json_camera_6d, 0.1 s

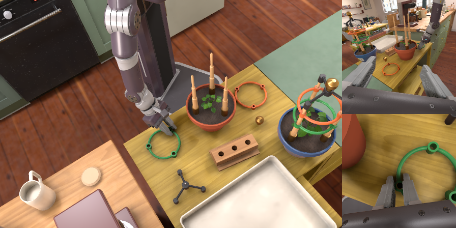R -2 60 1215, 53 62 58, -51 78 -37, 20. L 293 -470 1193, -28 92 -27, -83 -9 55, 94. Base. Camera 1876, -12 -49 -86
{"right": {"position": [-0.002, 0.060, 1.215], "rotation": [0.679, 0.103, -0.727, -0.510, 0.779, -0.365], "gripper": 0.020}, "left": {"position": [0.293, -0.470, 1.193], "rotation": [-0.479, -0.376, -0.793, -0.834, -0.088, 0.545], "gripper": 0.094}, "base": [0.000, 0.000, 0.000]}

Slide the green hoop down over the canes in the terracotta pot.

{"right": {"position": [-0.003, 0.055, 1.208], "rotation": [0.679, 0.104, -0.727, -0.510, 0.779, -0.365], "gripper": 0.000}, "left": {"position": [0.293, -0.470, 1.193], "rotation": [-0.480, -0.376, -0.793, -0.833, -0.088, 0.546], "gripper": 0.094}, "base": [0.000, 0.000, 0.000]}
